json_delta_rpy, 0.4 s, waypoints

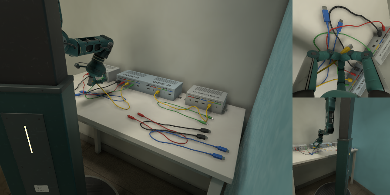R 343 -87 71, 46 18 -87, 84 -40 36, 0, tips 0 -10 136, 5 3 133, -9 5 137. Base. Camera -635 -320 454, 90 -5 -43, -3 -100 5

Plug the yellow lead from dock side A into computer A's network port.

{"arm": {"position": {"x": 69.4, "y": 32.5, "z": -1.1}, "rotation": {"roll": 6.2, "pitch": 3.6, "yaw": -32.6}, "thumb": {"thumb_x": 0.0, "thumb_y": 9.7, "thumb_z": -6.9}, "index": {"index_x": -8.0, "index_y": -5.0, "index_z": -6.9}, "middle": {"middle_x": 13.9, "middle_y": -7.9, "middle_z": -11.5}}, "base": {"forward": 0.4, "left": 0.0, "turn_left": 0.0}}
